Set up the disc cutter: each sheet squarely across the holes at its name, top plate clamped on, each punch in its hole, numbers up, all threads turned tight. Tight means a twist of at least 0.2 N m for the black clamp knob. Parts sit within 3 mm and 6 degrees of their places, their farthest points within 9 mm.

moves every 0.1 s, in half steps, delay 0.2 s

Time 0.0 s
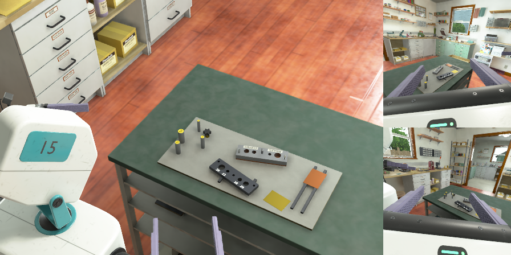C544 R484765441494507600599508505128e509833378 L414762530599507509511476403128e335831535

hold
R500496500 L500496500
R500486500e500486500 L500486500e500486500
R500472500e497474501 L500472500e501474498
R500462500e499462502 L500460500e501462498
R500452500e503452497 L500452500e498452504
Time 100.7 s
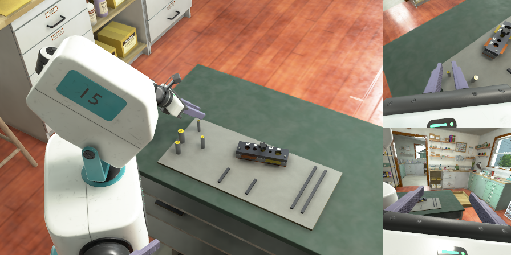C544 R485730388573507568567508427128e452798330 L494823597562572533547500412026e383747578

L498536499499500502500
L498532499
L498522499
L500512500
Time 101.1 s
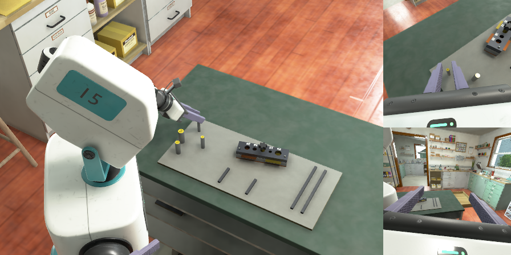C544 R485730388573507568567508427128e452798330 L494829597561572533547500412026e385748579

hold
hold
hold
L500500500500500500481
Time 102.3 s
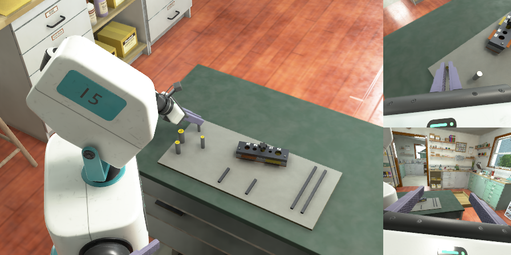C544 R485730388573507568567508427128e452798330 L494832597561572533547500412009e386749580

L503488497
L510474492500502500500
L531458479500508500500
L554450467500514500500
L570446457500518500500
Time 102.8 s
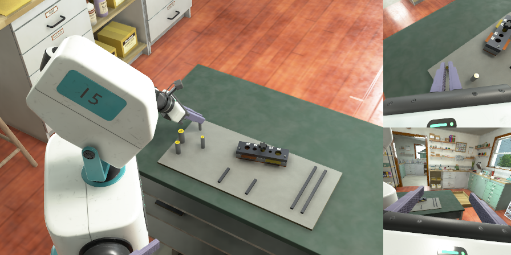C544 R485730388573507568567508427128e452798330 L497827595562572531545500410009e387748580

L577444451500520500500
L580442448500520500500
L582442449501520498500
L582444449499520497500
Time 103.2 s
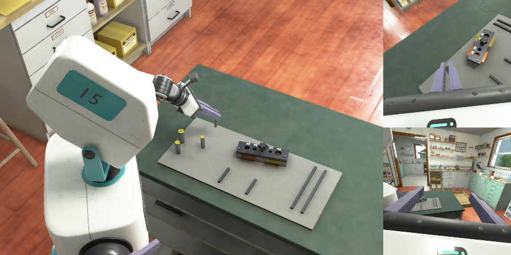C544 R485730388573507568567508427128e452798330 L511816586565572523533500406009e394749584

L582446449498520499500
L583450447500520500500
L585458446501522498500
L588476445501522498500
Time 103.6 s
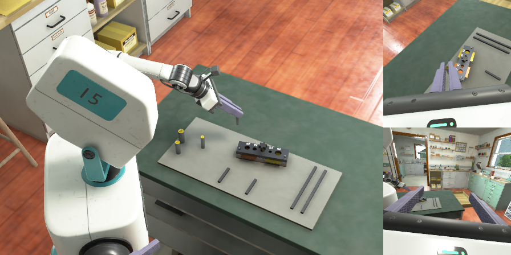C544 R485730388573507568567508427128e452798330 L532803573568573511516500401009e414753589

L584498445500522500500
L571532453498518499500e572510495
L552564466499512497500e552514492
L530580483501508498500e531518494
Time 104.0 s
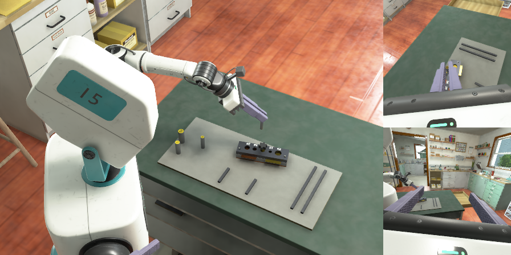C544 R485730388573507568567508427128e452798330 L550803561569573500500499400009e433756589

L510584492
L503564499
L500540500
L499518502
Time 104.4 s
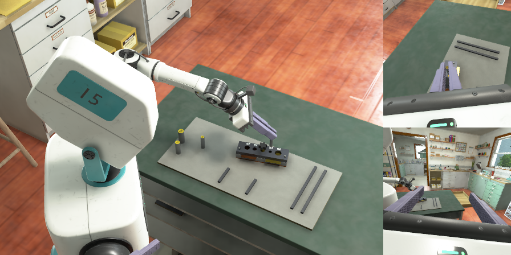C544 R485730388573507568567508427128e452798330 L554819559569572497496500400009e438760588

L497506501
hold
hold
L500500500
